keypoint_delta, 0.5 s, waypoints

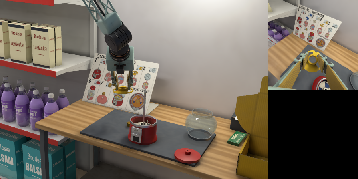R -31 556 1643, 6 79 61, 100 -5 -3, 45. Camera 789, 1 33 94, 100 -4 0

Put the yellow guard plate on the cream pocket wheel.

R583425389520492511501499496
